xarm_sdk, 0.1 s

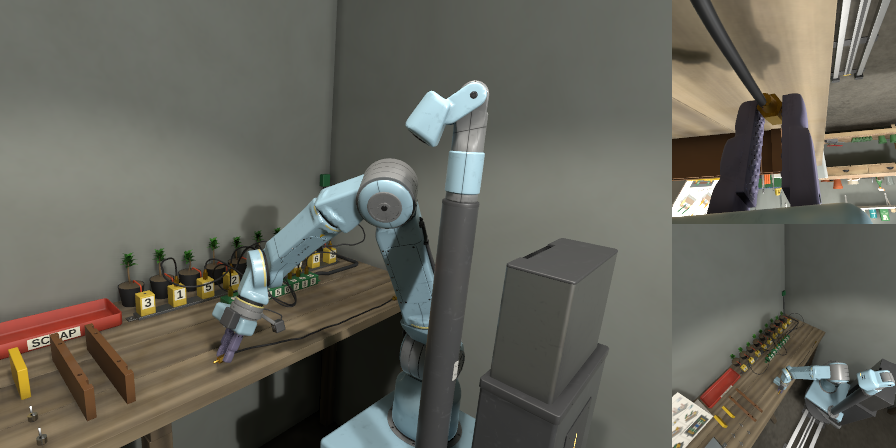R 337 341 41, 2 46 -89, -100 -4 -4, 13. Base. Camera -342 725 510, 68 -69 -23, -70 -71 5
arm.set_servo_cartesian([336.6, 340.9, 41.4, -177.2, 27.1, -86.4])
arm.set_gripper_position(154)
base.move(0.0, 0.0, 0.0)

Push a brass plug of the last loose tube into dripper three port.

arm.set_servo_cartesian([371.4, 349.8, 62.2, -172.9, 19.6, -80.6])
arm.set_gripper_position(0)
base.move(0.0, 0.1, 0.0)
